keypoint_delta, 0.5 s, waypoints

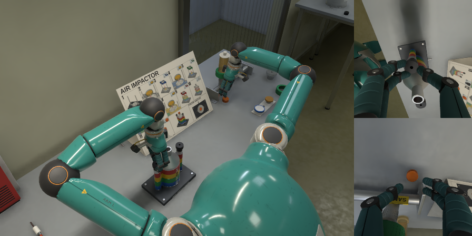R 241 896 1166, -11 99 6, -54 -1 -84, 40, tips 0 -29 145, 12 28 147, -12 28 147. L -67 793 639, 1 100 0, -54 1 84, 15, tips 0 16 143, 12 -20 146, -12 -12 145. Base. Camera 957, 0 68 73, 100 0 0

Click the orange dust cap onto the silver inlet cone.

R500499499501500505497500496t500500500i500500500m500500500 L499500497519500491475500509t500474486i500528489m500516493 B500500500
